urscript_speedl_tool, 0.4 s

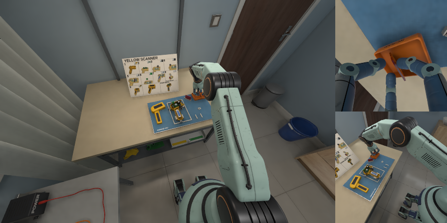R 269 651 653, 35 93 8, -69 20 69, 22, tips 0 -19 146, 17 10 146, -16 9 146. Base. Camera 1512, 0 81 58, 100 0 0

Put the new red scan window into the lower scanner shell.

speedl(in_tool([0.018, 0.010, -0.097, -0.14, 0.09, -0.34]), a=5)
rq_move(215)
set_thumb([0.000, 0.000, 0.000])
set_index([0.000, 0.000, 0.000])
set_middle([0.000, 0.000, 0.000])
set_base([0.000, 0.000, 0.000])
